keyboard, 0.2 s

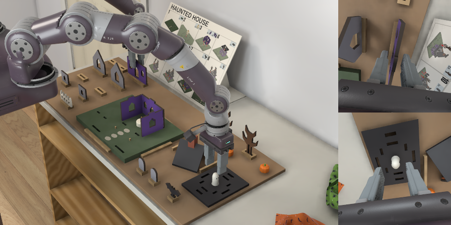R 119 1012 1291, 0 100 0, -60 0 80, 44. L -143 1013 1941, 0 100 0, 81 0 59, 28. Base. Camera 1107, -1 54 84, 100 2 0

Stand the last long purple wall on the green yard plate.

L> x24
